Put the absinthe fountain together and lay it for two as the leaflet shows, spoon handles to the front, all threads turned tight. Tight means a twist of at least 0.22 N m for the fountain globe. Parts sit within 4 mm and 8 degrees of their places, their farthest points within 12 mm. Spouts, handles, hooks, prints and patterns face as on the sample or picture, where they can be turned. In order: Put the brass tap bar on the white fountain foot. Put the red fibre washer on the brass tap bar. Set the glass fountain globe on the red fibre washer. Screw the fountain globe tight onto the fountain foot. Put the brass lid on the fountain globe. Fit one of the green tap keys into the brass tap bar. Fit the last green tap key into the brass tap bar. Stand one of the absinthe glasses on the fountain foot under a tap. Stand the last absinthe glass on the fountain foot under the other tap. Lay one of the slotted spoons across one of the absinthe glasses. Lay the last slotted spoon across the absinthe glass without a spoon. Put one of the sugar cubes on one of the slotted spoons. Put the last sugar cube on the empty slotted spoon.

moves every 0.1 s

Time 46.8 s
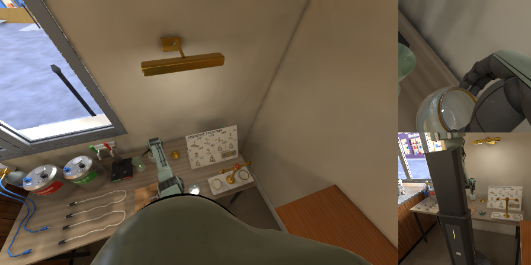C550 R408726390500600500439500579071t520511649i531601650m508602650r487550571e469650294 E482550

R501486500r500501497
R501478500
R503473499500501500500
R512469497500502500500r500501499
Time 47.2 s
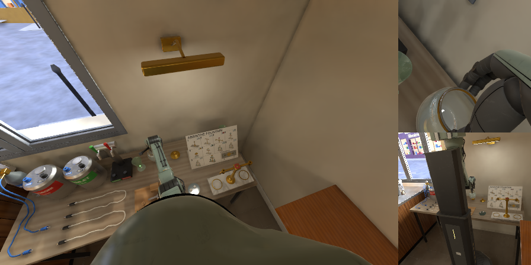C550 R409718389500600500440500580071t520511649i531601650m508602650r487551568e470652292 E482550

R522469495499503501500
R534473492499504502500
R543475490499504502500
R549478487500504502500
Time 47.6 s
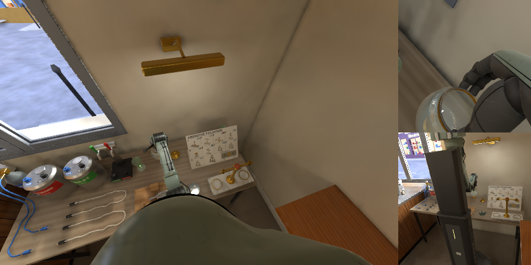C550 R422706386498600500444499583071t520511649i531601650m508602650r487551567e478657285 E482550

R551480487501505502500
R551482486501505501500
R551481487502506501500
R551481487504506501500
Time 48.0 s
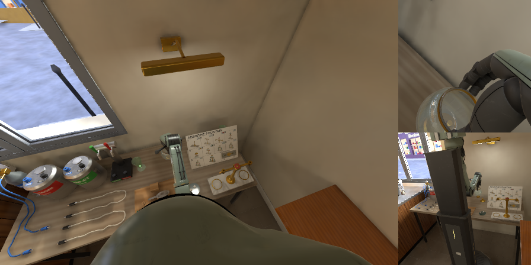C550 R444698380494600503451495587071t520511649i531601650m508602650r487551567e487663274 E482550

R551481486505506501500
R551481486505507501500
R551481487505507501500
R550481487505507501500
